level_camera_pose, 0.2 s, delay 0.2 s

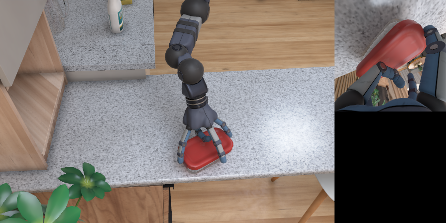R 119 778 541, 22 90 -37, 47 -43 -77, 43, tips 0 27 97, 92 0 143, 0 86 147, -92 0 143. Base. Camera 842, 0 75 66, 100 0 0
R530695385522590463547457423043t500500500i500500500m500500500r500500500 B500500500

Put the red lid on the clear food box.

R530697386522590463547457423043i484500506r516500506
